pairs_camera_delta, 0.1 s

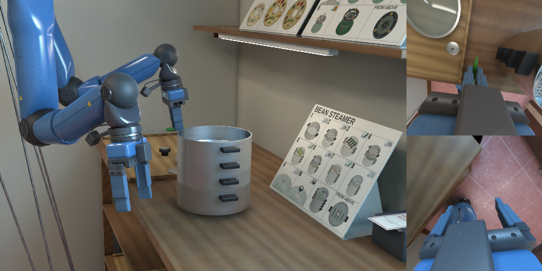R -142 131 1141, 12 99 11, -32 14 -94, 94. L -81 -31 1748, 15 95 28, 33 22 -92, 10. Base. Camera 559, 1 -97 -23

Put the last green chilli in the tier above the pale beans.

R: position x=+0 y=+0 z=+0 | L: position x=+26 y=-15 z=-44 rotation rx=-0.2 ry=+0.1 rz=+0.0 grip=-2 | base forward=+0 left=+0 turn_left=+0.0
